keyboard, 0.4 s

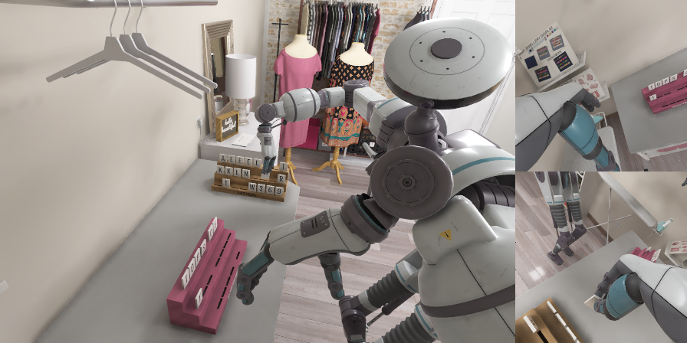R 73 678 1204, -6 98 19, 11 19 -97, 1, tips 22 46 153, 30 67 155, 6 67 155. L 76 398 318, 1 100 0, 100 -1 -2, 119, tips 21 14 152, 30 -130 154, 6 -130 154. Base. Camera 894, 2 50 87, 100 -5 0

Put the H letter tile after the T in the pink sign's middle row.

R> a36 r1 s114 i2 q14 j2 x1
